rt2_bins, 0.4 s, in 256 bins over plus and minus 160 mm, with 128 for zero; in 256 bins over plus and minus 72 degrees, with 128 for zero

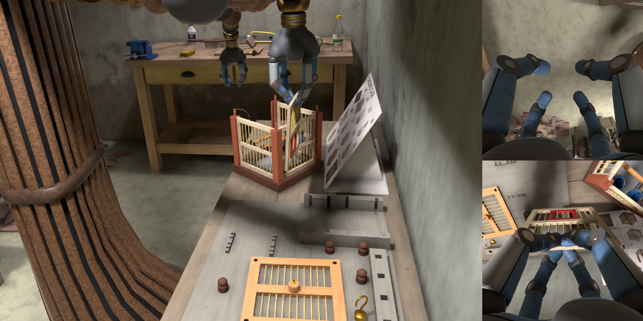R 625 -88 338, 0 -1 -100, 87 50 0, 5, tips 0 -13 177, 10 -3 175, -2 12 177, -13 3 177. L 366 939 105, 0 1 -100, 67 -74 -1, 60, tips 0 40 179, 39 0 179, 0 -40 179, -40 0 179. Camera 584 -1123 673, -9 89 -44, 100 7 -7

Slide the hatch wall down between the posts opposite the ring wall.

0 109 178 177 128 128 118 255 128 128 128 128 130 129 128 128 128 129 127 128 128 128 128 128 128 128 176 128 128 128 128 128 128 128 128 128 128 128 128
